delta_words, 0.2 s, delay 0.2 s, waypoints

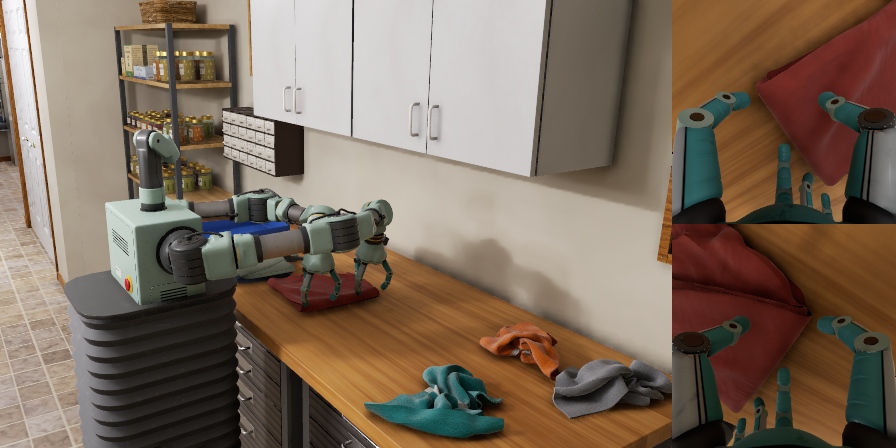R 99 713 1813, -9 98 16, 49 19 -85, 85, tips 0 -51 146, 44 25 146, -44 25 147. L -57 712 1724, -9 98 15, -49 -18 85, 86, tips 0 51 147, 44 -25 147, -44 -25 147. Base. Camera 765, 0 28 96, 100 -1 0

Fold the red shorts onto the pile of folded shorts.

R right 1 down 9 near 1 open 1t500500500i500500500m500500500 L right 1 down 8 near 2 open 1t500500500i500500500m500499500 B500501500
